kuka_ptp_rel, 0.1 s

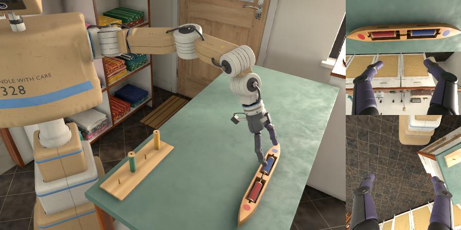R joints 150 11 -124 93 -70 56 74, 372 -171 321, 0 0 -100, 0 100 0, 126, tips 0 -74 146, 0 74 147. L joints 106 53 -111 46 -63 -1 28, 542 638 150, 42 28 -87, -56 83 0, 92, tips 0 55 146, 0 -54 147. Torso joints 479. Base. Camera 977 118 740, -74 32 -60, 39 92 1

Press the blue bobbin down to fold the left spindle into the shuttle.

L: GRIP(92.5)
